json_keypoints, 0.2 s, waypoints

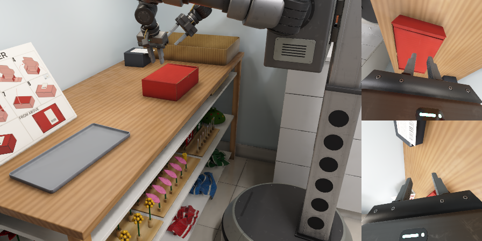R 690 -265 917, 55 52 -65, -50 -42 -76, 51. L 573 93 914, 2 -34 -94, 100 5 0, 28. Base. Camera -90 1227 1283, 40 -80 -44, -90 -44 -1
{"right": {"points": [623.5, -327.9, 995.3, 707.0, -250.2, 944.0, 672.1, -280.0, 890.4]}, "left": {"points": [571.1, 134.1, 1027.0, 597.3, 94.3, 914.3, 549.1, 91.8, 914.3]}, "base": [0.0, 0.0, 0.000]}

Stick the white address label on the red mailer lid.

{"right": {"points": [663.2, -355.5, 972.9, 755.0, -279.8, 934.3, 715.8, -294.2, 877.4]}, "left": {"points": [571.6, 134.1, 1026.6, 597.8, 94.3, 913.9, 549.6, 92.0, 913.8]}, "base": [0.1, 0.0, 0.000]}
